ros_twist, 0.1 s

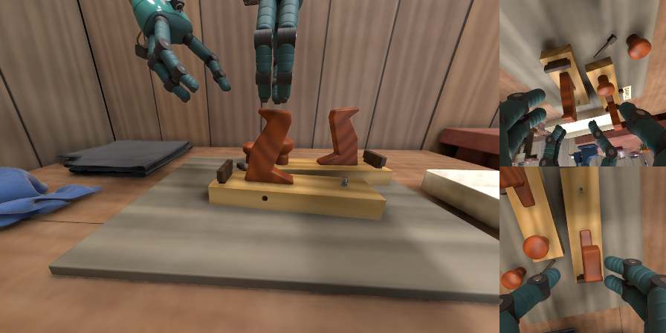R 443 -70 172, -3 1 -100, -95 30 4, 48, tips 0 -34 145, 12 32 146, -12 32 146. L 509 32 186, -19 -54 -82, 85 -50 13, 81, tips 0 50 146, 12 -49 147, -12 -49 146. Base. Head -5 20. Camera 189 -9 155, 94 -9 -34, -10 -100 0

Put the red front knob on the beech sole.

right_twist: {linear: {x: 0.160, y: 0.017, z: -0.005}, angular: {x: -0.05, y: -0.03, z: -0.67}}
right_gripper: {position: 0.057}
right_thumb: {thumb_x: 0.000, thumb_y: 0.000, thumb_z: 0.000}
right_index: {index_x: 0.000, index_y: 0.000, index_z: 0.000}
right_middle: {middle_x: 0.000, middle_y: 0.000, middle_z: 0.000}
left_twist: {linear: {x: -0.046, y: 0.038, z: -0.072}, angular: {x: 0.56, y: -0.03, z: 0.38}}
left_gripper: {position: 0.084}
left_thumb: {thumb_x: 0.000, thumb_y: 0.000, thumb_z: 0.000}
left_index: {index_x: 0.000, index_y: 0.000, index_z: 0.000}
left_middle: {middle_x: 0.000, middle_y: 0.000, middle_z: 0.000}
cmd_vel: {linear: {x: 0.000, y: 0.000}, angular: {z: 0.00}}
head: {pan: 0.00, tilt: 0.00}
